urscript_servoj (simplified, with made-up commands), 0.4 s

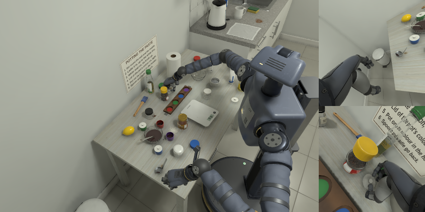R joints 25 71 -46 80 59 -34 26, 524 -540 762, -1 0 -100, 98 -20 -1, 14, tips 18 26 106, 18 67 108, 6 43 74, -10 40 66, -21 39 59. L joints 65 77 -69 131 54 -67 54, 460 279 950, 0 0 -100, -100 9 0, 66, tips 15 -6 125, 24 -88 126, 7 -87 125, -10 -40 66, -21 -40 59. Torso joints 677. Base. Camera 441 720 1957, 9 -67 -73, -100 -6 -7
right: servoj([0.4348, 1.2461, -0.7991, 1.3962, 1.0343, -0.5903, 0.4576])
right: rq_move(218)
right: set_thumb([0.018, 0.026, 0.106])
right: set_index([0.018, 0.067, 0.108])
right: set_middle([0.006, 0.043, 0.074])
right: set_ring([-0.010, 0.040, 0.066])
right: set_little([-0.021, 0.039, 0.059])
left: servoj([1.1268, 1.3384, -1.2075, 2.2926, 0.9445, -1.1718, 0.9509])
left: rq_move(80)
left: set_thumb([0.015, -0.006, 0.125])
left: set_index([0.024, -0.088, 0.126])
left: set_middle([0.007, -0.087, 0.125])
left: set_ring([-0.010, -0.040, 0.066])
left: set_little([-0.021, -0.040, 0.059])
set_torso([0.677])
set_base([0.000, 0.000, 0.0000])

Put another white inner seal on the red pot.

right: servoj([0.4592, 1.2356, -0.8479, 1.3716, 1.0306, -0.5624, 0.4659])
right: rq_move(217)
right: set_index([0.017, 0.068, 0.108])
right: set_ring([-0.010, 0.040, 0.065])
left: servoj([1.1265, 1.3364, -1.2081, 2.2916, 0.9431, -1.1728, 0.9515])
left: rq_move(79)
left: set_little([-0.022, -0.040, 0.059])
